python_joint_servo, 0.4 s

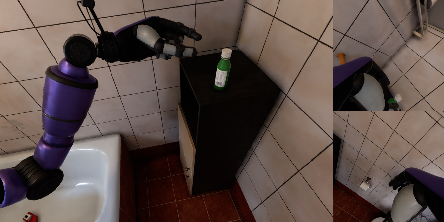R joints 114 5 -77 84 71 -99 76, 758 98 521, 0 0 -100, 100 0 0, 168, tips 26 -19 216, 37 182 218, 7 183 219, -22 184 213, -49 181 180. L joints 33 31 32 101 35 -63 69, 877 823 460, 89 -41 -21, -42 -91 0, 46, tips 26 -32 217, 27 -132 220, 11 -76 130, -17 -70 115, -37 -68 104. Torso joints 406. Camera 726 315 706, 6 69 -73, 98 -17 -8
right.servo_j([1.994, 0.089, -1.352, 1.469, 1.244, -1.722, 1.322])
right.gripper.move(0.168)
right.move_thumb(0.026, -0.019, 0.216)
right.move_index(0.037, 0.182, 0.218)
right.move_middle(0.007, 0.183, 0.219)
right.move_ring(-0.022, 0.184, 0.213)
right.move_little(-0.049, 0.181, 0.180)
left.servo_j([0.582, 0.549, 0.554, 1.759, 0.616, -1.102, 1.199])
left.gripper.move(0.046)
left.move_thumb(0.026, -0.032, 0.217)
left.move_index(0.027, -0.132, 0.220)
left.move_middle(0.011, -0.076, 0.130)
left.move_ring(-0.017, -0.070, 0.115)
left.move_little(-0.037, -0.068, 0.104)
torso.move(0.406)

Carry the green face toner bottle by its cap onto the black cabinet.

finish()
